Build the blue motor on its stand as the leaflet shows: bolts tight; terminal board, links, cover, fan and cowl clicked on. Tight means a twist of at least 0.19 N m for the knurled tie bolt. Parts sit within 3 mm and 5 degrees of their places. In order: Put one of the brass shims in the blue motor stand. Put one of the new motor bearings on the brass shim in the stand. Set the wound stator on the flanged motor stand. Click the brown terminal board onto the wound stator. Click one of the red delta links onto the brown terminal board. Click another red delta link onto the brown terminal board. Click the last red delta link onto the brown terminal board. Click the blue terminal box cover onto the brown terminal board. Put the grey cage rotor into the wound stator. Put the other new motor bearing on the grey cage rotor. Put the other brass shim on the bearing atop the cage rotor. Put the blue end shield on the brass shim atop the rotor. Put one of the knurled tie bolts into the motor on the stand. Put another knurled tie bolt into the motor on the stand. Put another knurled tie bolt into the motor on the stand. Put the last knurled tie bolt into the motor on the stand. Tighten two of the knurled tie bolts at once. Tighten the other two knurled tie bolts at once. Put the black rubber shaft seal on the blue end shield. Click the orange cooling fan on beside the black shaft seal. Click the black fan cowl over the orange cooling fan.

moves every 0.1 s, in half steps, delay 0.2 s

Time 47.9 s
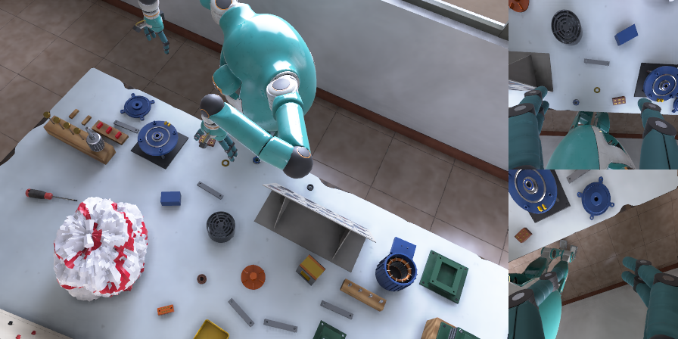C562 R416801544500600500432500574084t500449645i512550647m488550646e417757618 L479801426500600500412500547126t500575646i512426647m488426647e541755388

B470535501
B469536501
B468537500
B467538500
B466539501
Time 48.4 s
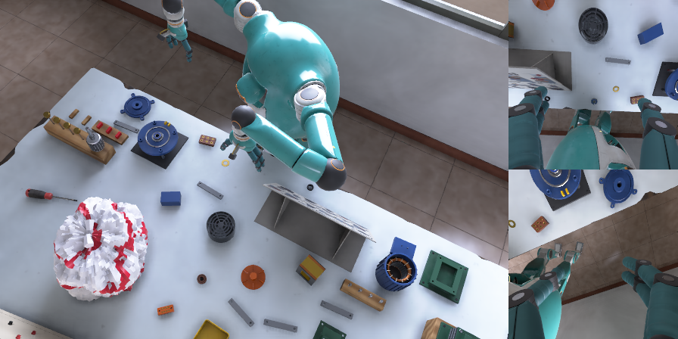C562 R439801535500600500432500574084t500449645i512550647m488550646e440757609 L503801416500600500411500546126t500575646i512426647m488426647e564755379

B466539501
B466539501
B466539500
B466539500
B467539501
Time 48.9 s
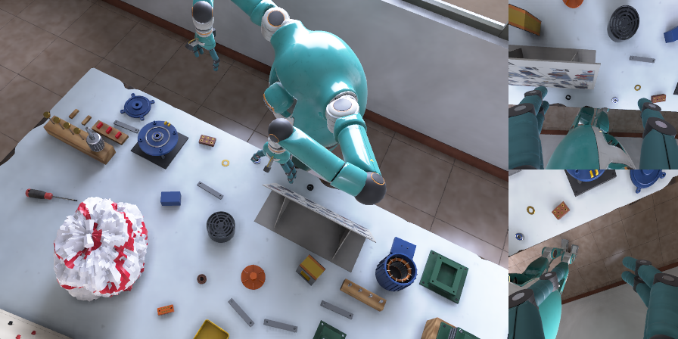C562 R466801525500600500432500573084t500449645i512550647m488550646e467757599 L530801406500600500411500546126t500575646i512426647m488426647e591755369

B468538501
B468537501
B469536500
B470535500
B471534501
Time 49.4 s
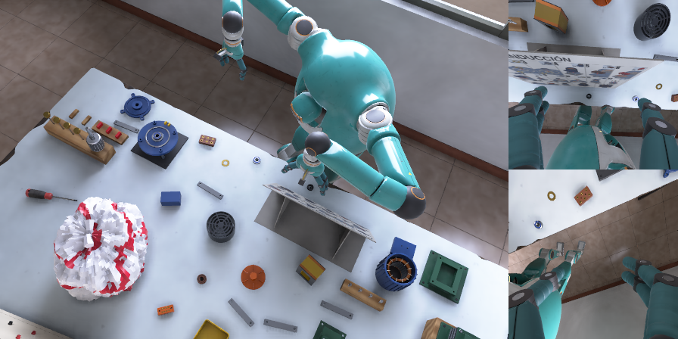C562 R491801514500600500432500573084t500449645i512550647m488550646e492757588 L556801396500600500411500546126t500575646i512426647m488426647e617755359

B472532501
B474530500
B476528500
B478526501
B479524501
